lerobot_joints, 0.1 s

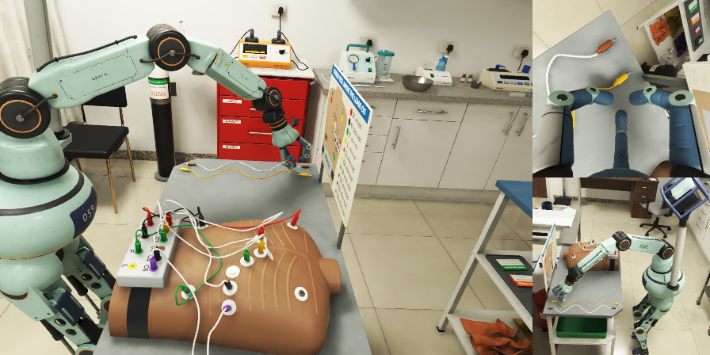R joints -25 58 61 -31 33 110, 701 269 56, 48 -4 -87, 39 -88 25, 25, tips 0 -21 132, 18 10 133, -18 10 133. Torso joints 303. Base. Camera 538 -828 631, 5 86 -50, 100 -2 6
{"j1.pos": -25.0, "j2.pos": 58.4, "j3.pos": 61.3, "j4.pos": -30.8, "j5.pos": 32.7, "j6.pos": 110.2, "grip.pos": 18, "thumb_x.pos": 0.0, "thumb_y.pos": -20.7, "thumb_z.pos": 132.3, "index_x.pos": 17.8, "index_y.pos": 10.3, "index_z.pos": 132.5, "middle_x.pos": -17.6, "middle_y.pos": 10.2, "middle_z.pos": 132.8, "t1.pos": 302.9, "forward.pos": 0.0, "left.pos": 0.0, "turn_left.pos": 0.0}

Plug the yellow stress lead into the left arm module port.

{"j1.pos": -25.0, "j2.pos": 62.0, "j3.pos": 57.4, "j4.pos": -30.9, "j5.pos": 32.5, "j6.pos": 110.0, "grip.pos": 18, "thumb_x.pos": 0.0, "thumb_y.pos": -21.5, "thumb_z.pos": 132.3, "index_x.pos": 18.0, "index_y.pos": 10.3, "index_z.pos": 132.6, "middle_x.pos": -17.5, "middle_y.pos": 10.2, "middle_z.pos": 132.8, "t1.pos": 302.9, "forward.pos": 0.0, "left.pos": 0.1, "turn_left.pos": 0.0}
